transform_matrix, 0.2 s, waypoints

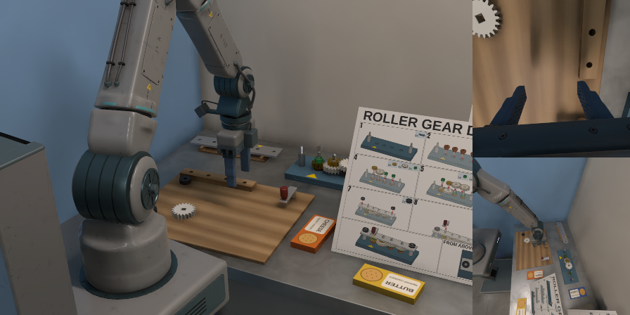R 499 87 83, 0 0 -100, 98 20 0, 68. Base. Camera -538 -693 765, 72 54 -44, 58 -81 -5
matrix: -0.205 0.979 0.001 0.499 0.979 0.205 -0.001 0.087 -0.001 0.000 -1.000 0.083; gripper: 0.068
base: 0.000 0.000 0.000

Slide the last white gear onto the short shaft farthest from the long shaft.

matrix: -0.266 0.964 -0.006 0.419 0.964 0.266 -0.002 0.136 0.000 -0.006 -1.000 0.066
